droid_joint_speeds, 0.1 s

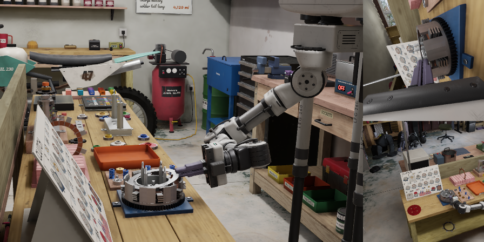R joints 46 52 -104 127 -29 -94 -12, 756 127 81, 97 -20 -17, -17 4 -98, 1. Torso joints 673. Base. Camera 1329 1306 511, -43 -88 -22, -90 43 2

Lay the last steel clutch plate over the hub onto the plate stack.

[0.00, 0.00, 0.00, 0.00, 0.01, 0.00, 0.00, 0.85, 0.000, 0.000, 0.000, 0.00]
